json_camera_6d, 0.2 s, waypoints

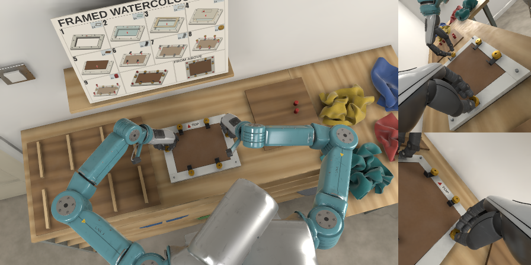R 109 0 1376, 0 36 93, -46 -83 32, 7, tips 15 36 124, 24 57 125, 7 60 127. L -119 52 1356, -1 36 93, -96 27 -11, 11, tips 15 -37 124, 24 -57 126, 7 -67 129. Base. Camera 2159, 0 -36 -93
{"right": {"position": [0.109, 0.000, 1.376], "rotation": [-0.886, 0.435, -0.162, -0.464, -0.827, 0.317], "gripper": 0.007, "thumb": [0.015, 0.036, 0.124], "index": [0.024, 0.057, 0.125], "middle": [0.007, 0.060, 0.127]}, "left": {"position": [-0.119, 0.052, 1.356], "rotation": [0.292, 0.892, -0.345, -0.956, 0.269, -0.112], "gripper": 0.011, "thumb": [0.015, -0.037, 0.124], "index": [0.024, -0.057, 0.126], "middle": [0.007, -0.067, 0.129]}, "base": [0.000, 0.000, 0.000]}

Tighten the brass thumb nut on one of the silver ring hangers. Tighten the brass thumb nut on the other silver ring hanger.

{"right": {"position": [0.110, -0.001, 1.376], "rotation": [-0.628, 0.726, -0.281, -0.778, -0.587, 0.222], "gripper": 0.006, "thumb": [0.015, 0.037, 0.124], "index": [0.024, 0.057, 0.125], "middle": [0.007, 0.058, 0.125]}, "left": {"position": [-0.118, 0.053, 1.355], "rotation": [0.646, 0.713, -0.273, -0.764, 0.604, -0.228], "gripper": 0.006, "thumb": [0.015, -0.036, 0.125], "index": [0.023, -0.057, 0.126], "middle": [0.006, -0.058, 0.126]}, "base": [0.000, 0.000, 0.000]}
